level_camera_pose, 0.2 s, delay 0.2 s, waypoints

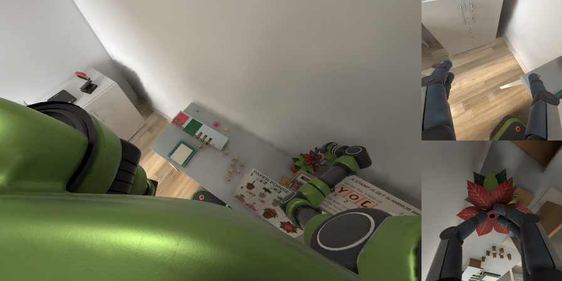R 614 789 255, -1 100 -2, -2 -2 -100, 12, tips 0 -16 145, 12 11 146, -12 15 147. L -621 743 263, -29 71 64, 90 -3 44, 126, tips 0 75 145, 12 -74 147, -12 -74 147. Base. Camera 1013, 0 90 43, 100 0 0
R654697314499600498498498400012t500500500i500500500m500500500 L345686316471571564590497544126t500500500i500500500m500500500 B500500500

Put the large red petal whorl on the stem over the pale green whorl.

R653699313499600498498498400000t500507498i500496499m500492497 B500501500
